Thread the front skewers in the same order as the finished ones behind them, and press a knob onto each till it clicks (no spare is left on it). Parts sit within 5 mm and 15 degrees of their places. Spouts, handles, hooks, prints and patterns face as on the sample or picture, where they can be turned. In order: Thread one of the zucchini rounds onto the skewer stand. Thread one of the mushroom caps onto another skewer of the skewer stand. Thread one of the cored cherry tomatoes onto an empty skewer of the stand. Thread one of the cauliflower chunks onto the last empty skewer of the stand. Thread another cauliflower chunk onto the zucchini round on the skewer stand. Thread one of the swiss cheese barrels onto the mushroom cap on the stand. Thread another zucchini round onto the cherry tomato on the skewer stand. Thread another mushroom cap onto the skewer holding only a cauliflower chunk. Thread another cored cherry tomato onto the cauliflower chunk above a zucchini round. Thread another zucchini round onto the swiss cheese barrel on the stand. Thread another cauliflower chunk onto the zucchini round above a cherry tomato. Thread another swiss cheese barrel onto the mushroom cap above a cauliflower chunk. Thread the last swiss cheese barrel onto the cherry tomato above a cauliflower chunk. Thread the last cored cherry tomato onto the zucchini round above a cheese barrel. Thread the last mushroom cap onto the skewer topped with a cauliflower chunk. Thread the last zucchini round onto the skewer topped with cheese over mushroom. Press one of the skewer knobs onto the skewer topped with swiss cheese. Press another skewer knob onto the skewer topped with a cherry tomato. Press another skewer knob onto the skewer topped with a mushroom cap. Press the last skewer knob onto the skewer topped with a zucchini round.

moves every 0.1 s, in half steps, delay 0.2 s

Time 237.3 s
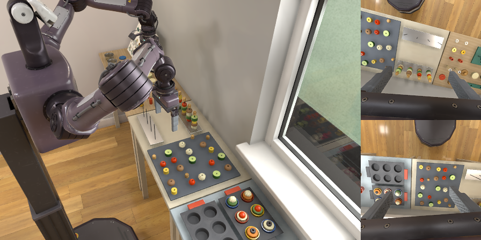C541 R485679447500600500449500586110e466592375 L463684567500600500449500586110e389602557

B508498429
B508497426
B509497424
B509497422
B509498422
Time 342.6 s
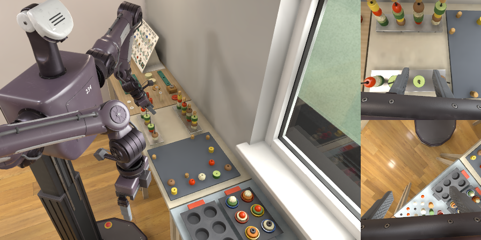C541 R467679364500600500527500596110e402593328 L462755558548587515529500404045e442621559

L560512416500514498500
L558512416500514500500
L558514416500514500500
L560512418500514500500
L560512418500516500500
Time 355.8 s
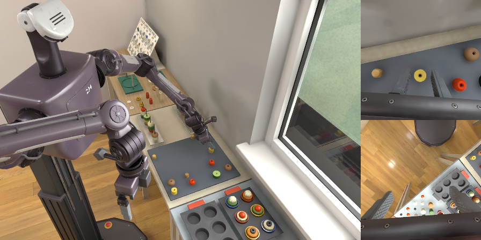C541 R467679364500600500527500596110e402593328 L540785519550587504509500400039e451679548

L496520499
L496510499502500500495
hold
L498498500500500500495
hold
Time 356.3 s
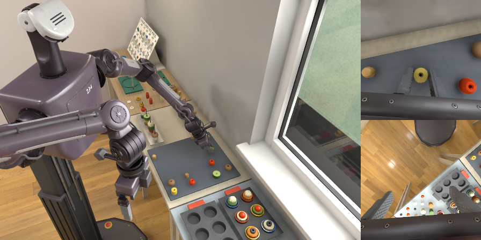C541 R467679364500600500527500596110e402593328 L540790519550587505509500400030e452682546

L500498500500500500495
hold
L498498498500500498495
hold
L496498499500500500505
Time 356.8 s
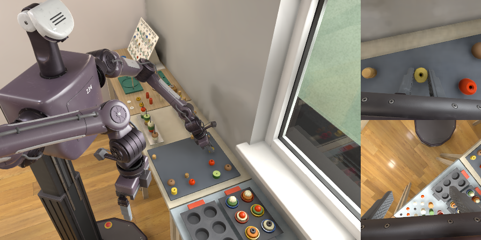C541 R467679364500600500527500596110e402593328 L540790519550587505509500400026e452682546

hold
L496494501
L490474502
L480452504500498500500
L455440512500494500500
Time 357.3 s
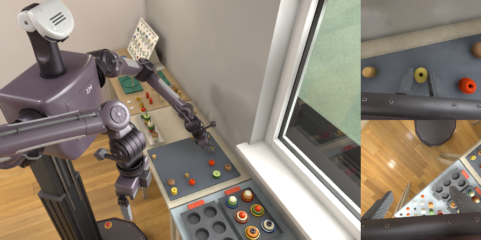C541 R467679364500600500527500596110e402593328 L539789519550587505509500400026e452682546

L432438519500492500500
L419446522500492500500
L413456523500490500500
L409464524500490500500
L409466524500490500500
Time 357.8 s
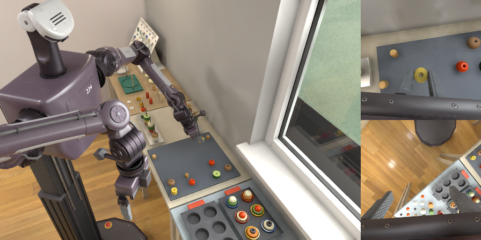C541 R467679364500600500527500596110e402593328 L524774524549587508515500401026e446666557

L409470526500490500500
L407470526500490500500
L405470524500488500500
L407472524500488500500
L407472526500490500500
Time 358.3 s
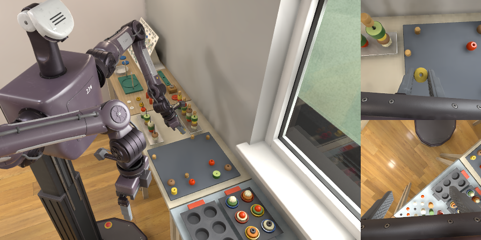C541 R467679364500600500527500596110e402593328 L499765531548587513525500403026e442643562

L407472526500490500500e498456492
L405476526500490500500
L409478526500490500500
L423484521502492500500
L444492514502494500500
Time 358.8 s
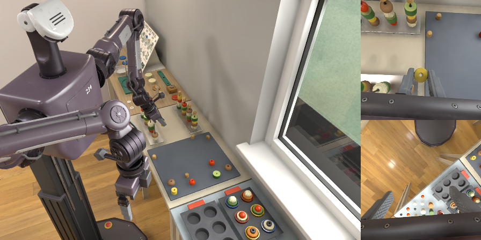C541 R467679364500600500527500596110e402593328 L473758539546587517535500406026e442628561

L469496507500496500500
hold
hold
hold
hold
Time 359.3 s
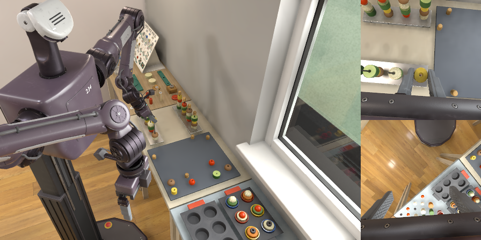C541 R467679364500600500527500596110e402593328 L463757542546587519539500408026e443627560

hold
L496510499
L495520497
L496522499
L496526499
L498540498
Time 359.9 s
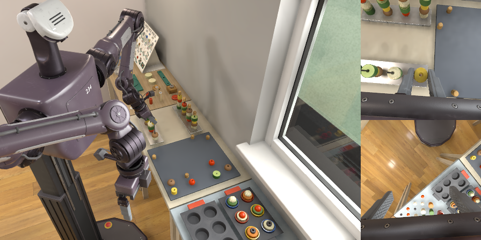C541 R467679364500600500527500596110e402593328 L463760541546587519539500408026e443631561

L497556497
L499566496
L500566498
L498548498
L497526497500500500513
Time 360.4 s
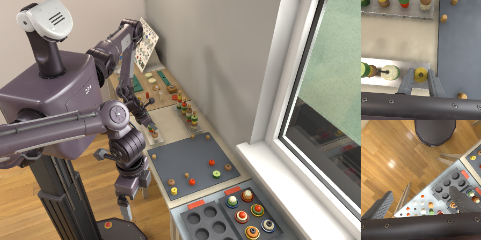C541 R467679364500600500527500596110e402593328 L463773542546586520539500408026e440646563

L499512496
hold
hold
hold
hold
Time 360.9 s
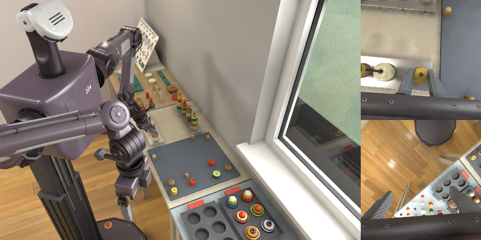C541 R467679364500600500527500596110e402593328 L463778542546586521539501408026e439649563

hold
hold
hold
hold
L498472498
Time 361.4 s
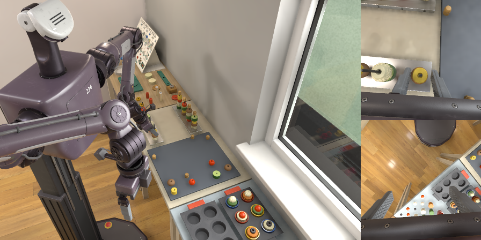C541 R467679364500600500527500596110e402593328 L463778541546587520539500408039e439649563

L498442498
L499420496500502500500
L501410487500504500500
L510422459500512500500
L520446430500522500500
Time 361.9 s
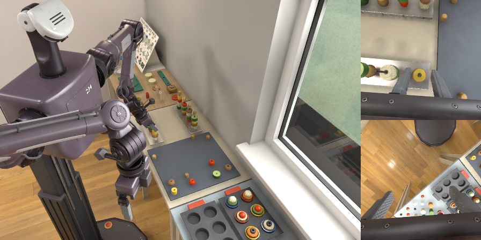C541 R467679364500600500527500596110e402593328 L463765541546587519538500408039e442634562

L528480412500530498500
L531508405500532498500
L530522402500532500500
L530524403500532500500
L530522402500534500500
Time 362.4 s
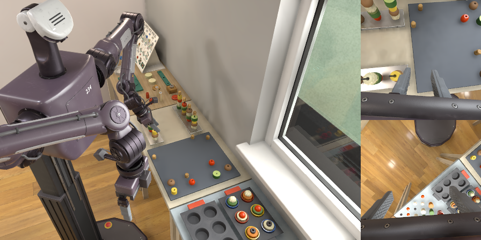C541 R467679364500600500527500596110e402593328 L470758520549587508515500401039e442638562

L528522402500534500500
L526524402498532498500
L526526402498532498500
L526526404500532500500
L527528406500532500500
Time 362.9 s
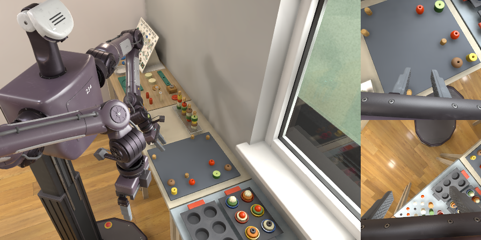C541 R467679364500600500527500596110e402593328 L479765492550586492484500401039e440659561

L527532406500530500500
L527534406500530500500
L525534407500532500500
L524534411498530500500e526562449
L519528426498524500500
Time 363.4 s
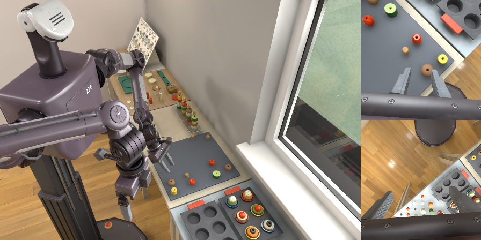C541 R467679364500600500527500596110e402593328 L487774466545587478455501411039e442681551

L513520446500518500500
L504510472500510500500
L498502492
hold
hold
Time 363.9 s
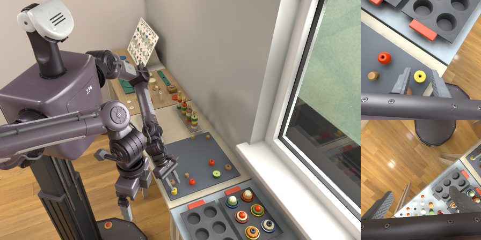C541 R467679363500600500527500596110e402593328 L491780451540587470440500420039e446689543

hold
hold
L500498502
L500500502
hold
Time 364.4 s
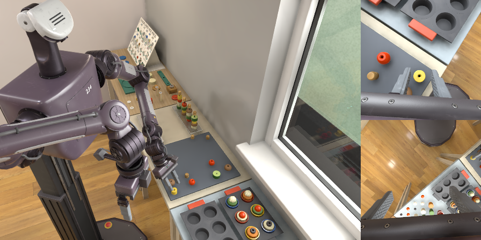C541 R467679364500600500527500596110e402593328 L491780451540587470440500420039e446689544

hold
L498498500
hold
L498510500
L494528499
L492538500500500500495
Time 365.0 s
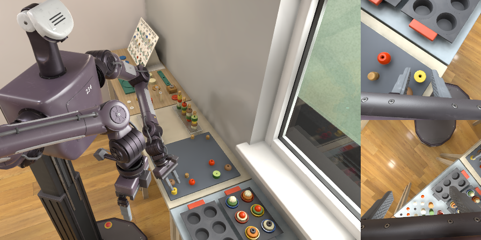C541 R467679364500600500527500596110e402593328 L491780451540586470440500420039e446690543

L496536501
L498526500
L498516500
L498506500
L498502500500500500495
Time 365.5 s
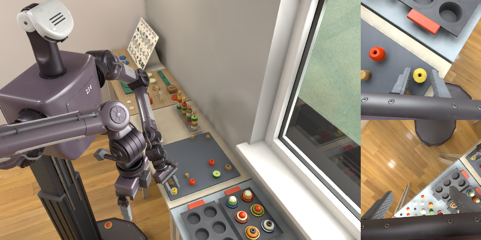C541 R467679364500600500527500596110e402593328 L491789451540587470440500420035e445693540

hold
L498498500500500500495
hold
hold
L500498500500500500495
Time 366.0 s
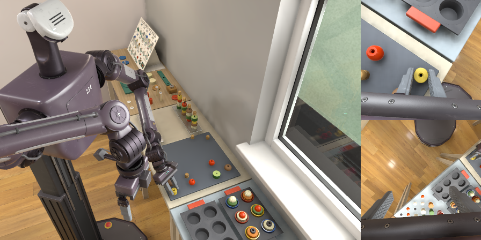C541 R467679364500600500527500596110e402593328 L491790451540587470440500420027e445693540

hold
L498498500500500500505
L495486505
L493462516500498500500
L487444535500492500500
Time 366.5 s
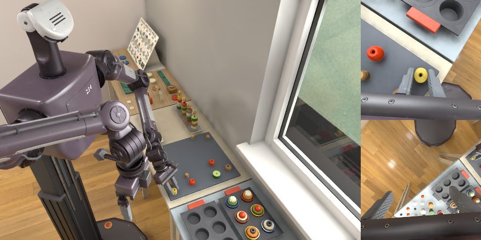C541 R467679363500600500527500596110e402593328 L491789451540587470440500420026e445692541

L476438560500486500500
L470442580500484498500
L468452591500482498505
L465460595500480500500
L466466597500478500500
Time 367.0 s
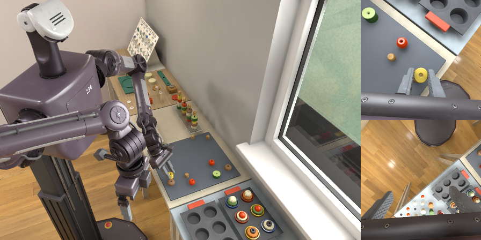C541 R467679364500600500527500596110e402593328 L485773469544586475451500413026e442675555

L466470597500478500500
L466470597500478500500
L466470597500478500500
L466470597502480500500
L464470598502480500500
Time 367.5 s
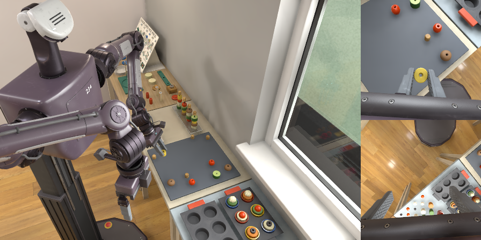C541 R467679364500600500527500596110e402593328 L476765493547587483468499405026e440654562

L464470598500478498500
L463470596500478498500
L462472598502478500500
L462476600502478500500
L464482600500480500500
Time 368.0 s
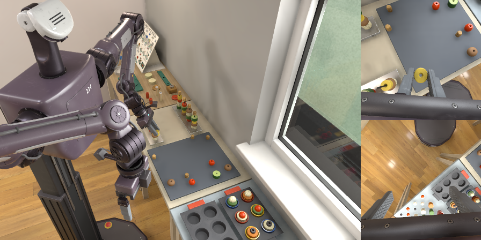C541 R467679364500600500527500596110e402593328 L467757521550586493488500401026e443632562

L464486600500480500500
L462490600502478500500
L460494601502478500500
L460498601500478500500
L461504603500478500500
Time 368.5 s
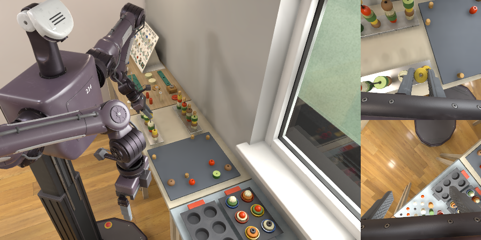C541 R467679364500600500527500596110e402593328 L457753549550587504508500400026e445623559

L460508601500478500500
L462510598502478500500
L462510600502478500500
L464508590500480500500
L470508570500484500500
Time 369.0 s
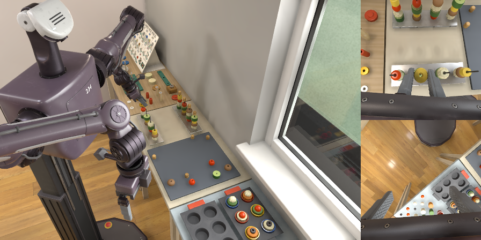C541 R467679364500600500527500596110e402593328 L447755578548587514529500404026e444627560

L481504543502488500500
L491500516
L497498503
hold
hold
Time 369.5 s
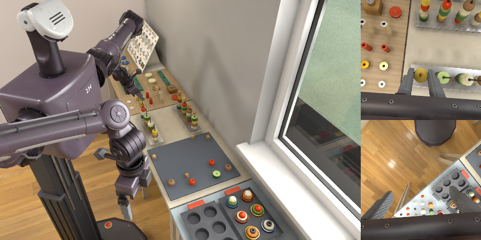C541 R467679364500600500527500596110e402593328 L442757592546587519539500408026e442632562

hold
L498498498
L495498497
hold
L497498497
hold
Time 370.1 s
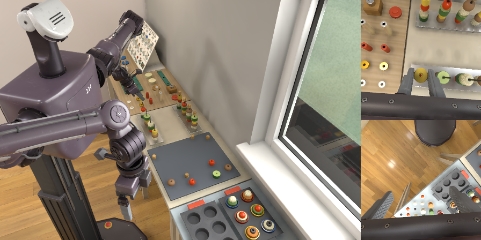C541 R467679364500600500527500596110e402593328 L442757591546586520539500408026e442632562

hold
L500508500
L500518500
L500522500
L498524498
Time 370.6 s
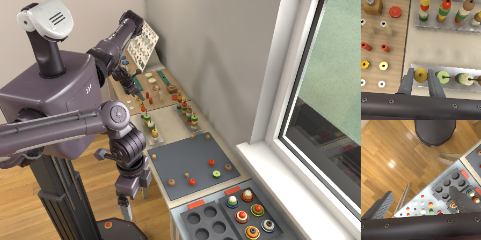C541 R467679364500600500527500596110e402593328 L442758591546586519539500408026e442634562

L498528498
L499532496
L499536496
L499538496
L500532498
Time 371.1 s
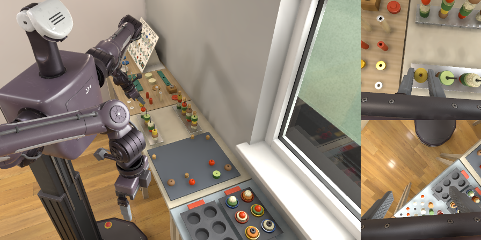C541 R467679364500600500527500596110e402593328 L442766592546586520539500408026e440640563

L499522496498500500513
L499510496
L499504496500500500500
hold
hold
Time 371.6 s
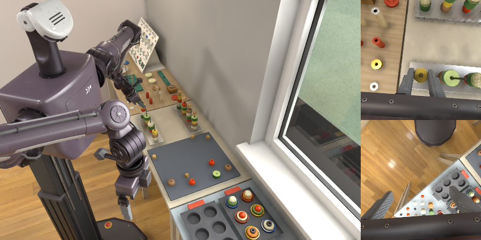C541 R467679364500600500527500596110e402593328 L442771592546586520539500408026e438644564

hold
hold
hold
hold
hold
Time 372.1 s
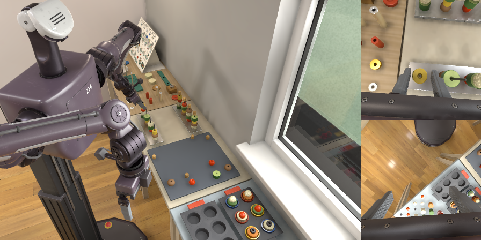C541 R467679364500600500527500596110e402593328 L443772591546587519539500408039e438644563

L500472498500500500504
L505444493
L518424480500504500500
L533420464500506500500
L550436448500508500500
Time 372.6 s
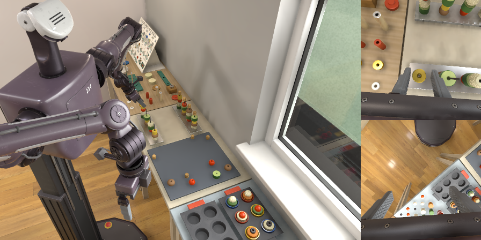C541 R467679364500600500527500596110e402593328 L443764590546587519539500408043e441634562

L561460434500510498500
L568482428500512498500
L572498427500512500500
L572508427500510500500
L570512428500510500500
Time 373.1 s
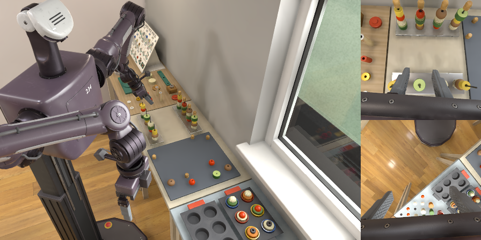C541 R467679364500600500527500596110e402593328 L458752576548586516531500405043e445620558

L570512428500512500500
L570512426500512500500
L570512426498510500500
L570512428498510500500
L568514428500512500500
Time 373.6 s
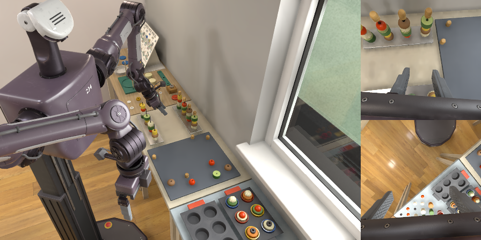C541 R467679364500600500527500596110e402593328 L478755556549587511521500402043e445620558

L570516428500512500500
L570518428500510500500
L568520428500510498500
L568522428500512498500
L566524428500512500500
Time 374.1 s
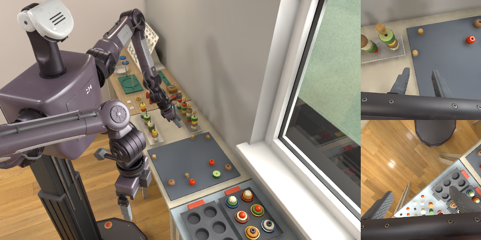C541 R467679364500600500527500596110e402593328 L499760536549587505511500401043e443631561

L566528428500510500500
L566532428500510500500
L567534430500510500500
L567534430500510500500
L565534431500510500500
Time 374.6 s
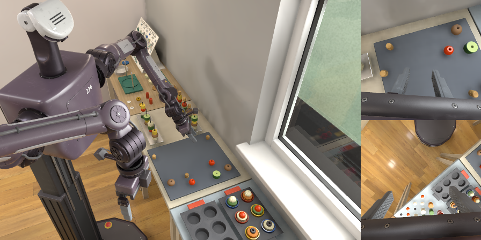C541 R467679364500600500527500596110e402593328 L520769514550587499499500400043e444665558

L561534434500510498500e537574445
L551530444500508498500e534556450
L538520459500506500500
L516510478
hold
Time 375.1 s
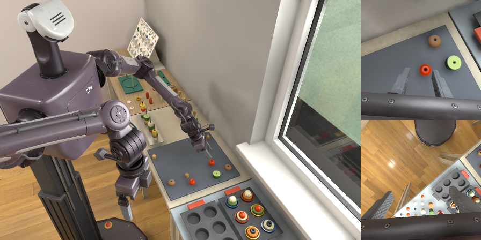C541 R467679364500600500527500596110e402593328 L537778498550587495491500400043e450682547

hold
hold
hold
L500498500
L500498500
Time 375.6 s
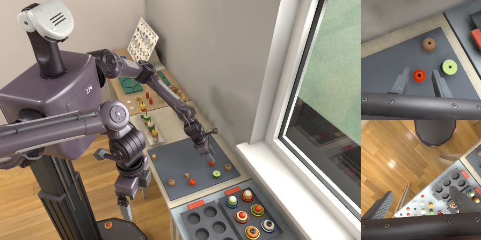C541 R467679364500600500527500596110e402593328 L539780495549587495490500401043e452684545

hold
hold
L496518501
L494540499500500498496
L496542499
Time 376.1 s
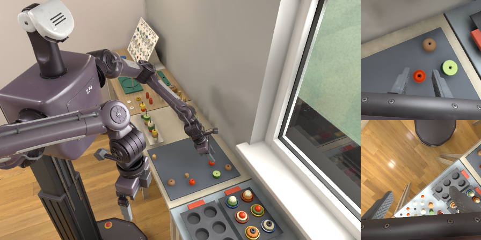C541 R467679364500600500527500596110e402593328 L539780495550587495490500401043e452684545

L498532500
L498518498
L496510501502500500496
hold
L498498498500500500496
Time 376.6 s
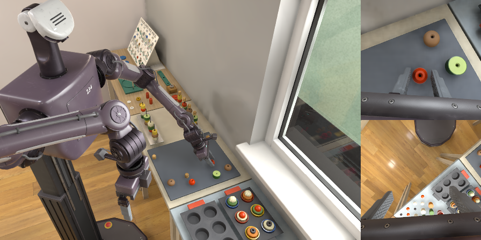C541 R467679364500600500527500596110e402593328 L539789495550586495490500401035e452688541

hold
L500498498500500500496
hold
L498498500500500500496
L497494503500500500506
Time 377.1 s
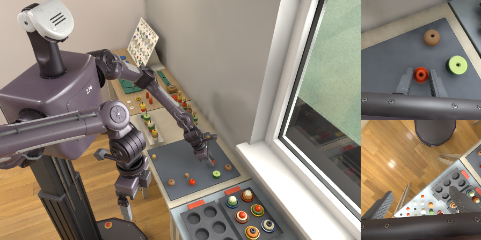C541 R467679364500600500527500596110e402593328 L539790495550587495490500401031e452689540

L489474506500500500506
L481452514500498500500
L462440533500494500506
L443440549500490500500
L431450558500490500500
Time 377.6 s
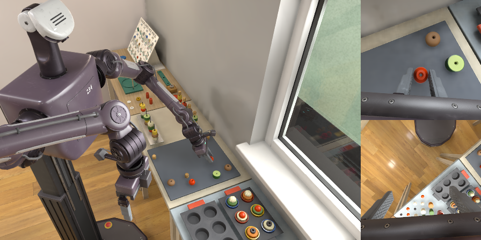C541 R467679364500600500527500596110e402593328 L536783498550587495491500400030e451685544

L428458563500488500500
L426466565500488500500
L426472565500488500500
L424474563500488500500
L424474563500488500500
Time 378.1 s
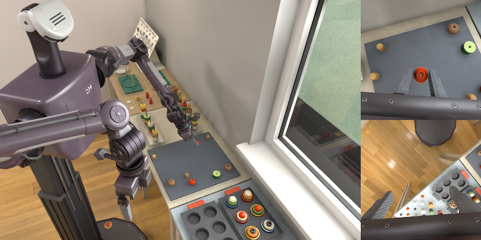C541 R467679364500600500527500596110e402593328 L517771515550587501502500400030e443663559

L424472565500488500500
L422472566500488500500
L422472566500488500500
L424474565500488500500
L424474565502488500500
